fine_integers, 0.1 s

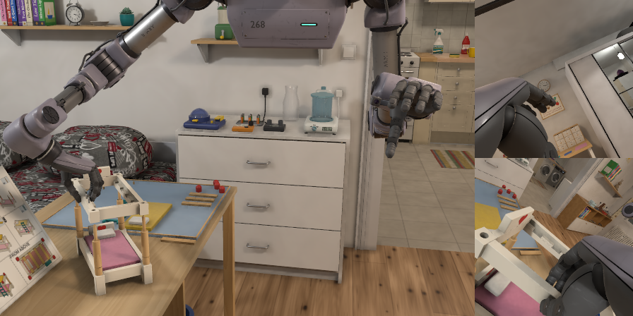R 219 -484 212, -7 10 -99, -66 74 12, 16, tips 16 31 124, 22 62 125, 5 61 125, -12 56 122, -30 57 109. L 476 232 478, 80 -27 -54, -56 -1 -83, 96, tips 15 12 123, 26 -105 124, 5 -106 125, -16 -106 122, -40 -102 103. Base. Camera 1364 142 679, -94 -19 -28, -20 98 0
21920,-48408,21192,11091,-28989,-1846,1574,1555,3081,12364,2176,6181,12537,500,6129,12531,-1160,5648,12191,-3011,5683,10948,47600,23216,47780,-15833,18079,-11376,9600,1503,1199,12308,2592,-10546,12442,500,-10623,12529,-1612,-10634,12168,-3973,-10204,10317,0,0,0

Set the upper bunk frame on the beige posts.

21911,-48369,20197,11085,-28994,-2225,89,1967,6502,10852,1978,4009,11562,500,4753,11852,-1164,5285,12036,-3050,5671,10949,47602,23251,47788,-15839,18083,-11379,9600,1500,1196,12309,2592,-10542,12444,500,-10618,12530,-1612,-10634,12168,-3972,-10202,10319,-5,-2,-1
